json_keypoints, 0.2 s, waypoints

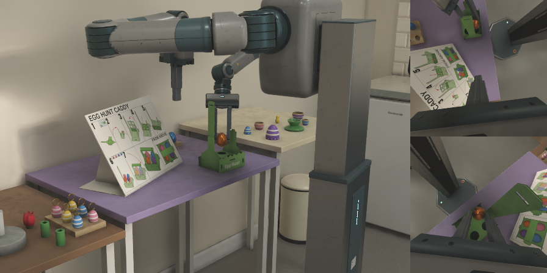R 391 -111 130, -23 39 -89, 86 52 0, 38. L 446 104 311, 0 0 -100, -98 22 0, 0. Base. Camera -635 1585 661, 53 -81 -26, -84 -55 0
{"right": {"points": [419.2, -157.4, 237.1, 366.5, -125.5, 130.2, 416.1, -95.6, 130.3]}, "left": {"points": [445.9, 104.3, 431.5, 436.4, 106.3, 311.4, 455.9, 101.9, 311.5]}, "base": [0.0, 0.0, 0.000]}

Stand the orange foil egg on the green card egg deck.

{"right": {"points": [419.2, -156.1, 228.3, 367.3, -123.8, 121.4, 415.3, -94.9, 121.5]}, "left": {"points": [446.0, 104.3, 431.4, 436.6, 106.3, 311.4, 456.1, 101.9, 311.5]}, "base": [-0.2, -0.1, 0.000]}
